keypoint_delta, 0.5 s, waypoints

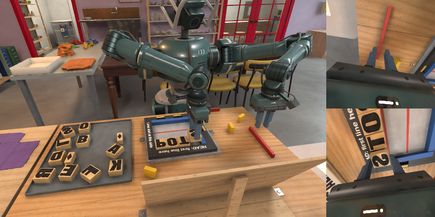R 108 412 541, -1 100 1, -15 -1 99, 49. L 369 407 571, 0 100 1, -100 0 -8, 22. Base. Camera 482, -1 50 87, 100 2 0

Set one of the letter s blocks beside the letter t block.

R499522499501499505502500492 L500543500 B500500500
